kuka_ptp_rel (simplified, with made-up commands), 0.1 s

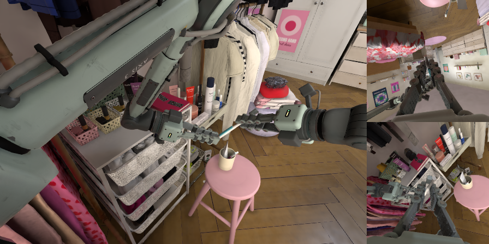R joints 103 40 -118 113 -124 10 -86, 575 54 845, 39 78 -50, 33 -62 -71, 12. L joints 111 -15 147 114 117 100 18, 543 133 782, 44 -82 -36, 88 47 0, 10. Torso joints 280. Head 26 38. Camera 146 38 1152, 71 35 -62, 44 -90 0

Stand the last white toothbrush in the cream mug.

R: GRIP(6.3)
L: PTP_REL {A1 -0.07, A2 0.01, A3 -0.14, A4 -0.18, A5 -0.26, A6 0.06, A7 0.03}
L: GRIP(6.6)
